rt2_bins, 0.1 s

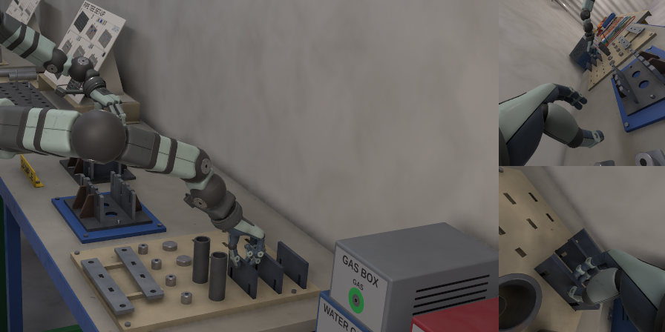R 515 -464 921, 1 0 -100, 99 -13 1, 13, tips 13 26 104, 20 50 105, 5 53 105, -8 34 55. L 545 193 1020, 7 -34 -94, -19 92 -34, 50, tips 13 -8 104, 20 -70 105, 5 -71 106, -8 -34 55. Base. Camera -395 -1638 1645, 58 75 -33, 80 -59 7

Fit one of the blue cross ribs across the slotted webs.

0 128 128 127 128 128 128 238 128 129 128 128 126 128 128 127 128 128 128 128 128 128 128 128 128 128 97 128 128 128 128 128 128 128 128 128 128 128 128 128 128 128
